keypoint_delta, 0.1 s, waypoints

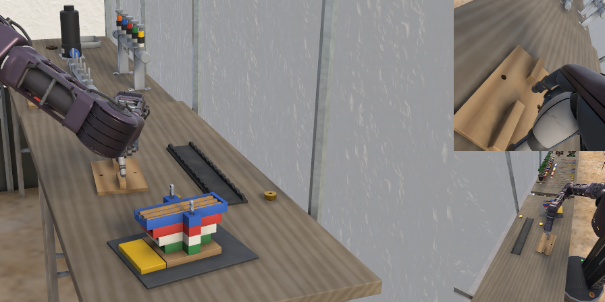R -241 619 1533, 0 100 0, -26 0 97, 60, tips 13 -11 103, 13 88 104, 6 37 62, -9 34 55, -18 33 50. Base. Camera 676, 1 35 94, 100 -2 0

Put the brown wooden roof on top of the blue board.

R500523499500500495498500503t500500500i501501500m500500500r500500499l501500499 B500500500
